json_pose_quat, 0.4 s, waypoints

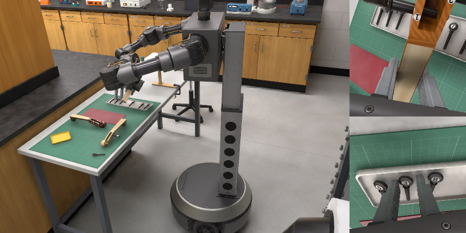R 629 -99 822, 1 42 -91, -100 3 0, 24. L 486 47 951, 44 -39 -81, -88 1 -48, 27. Base. Camera -165 1629 1759, 20 -84 -51, -98 -21 -4
{"right": {"position": [0.629, -0.099, 0.822], "rotation": [0.156, -0.679, 0.701, 0.150], "gripper": 0.024}, "left": {"position": [0.486, 0.047, 0.951], "rotation": [0.033, -0.634, 0.709, -0.306], "gripper": 0.027}, "base": [0.000, 0.000, 0.000]}

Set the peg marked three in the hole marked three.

{"right": {"position": [0.628, -0.099, 0.821], "rotation": [0.153, -0.680, 0.702, 0.147], "gripper": 0.020}, "left": {"position": [0.487, 0.047, 0.951], "rotation": [0.032, -0.634, 0.709, -0.307], "gripper": 0.000}}
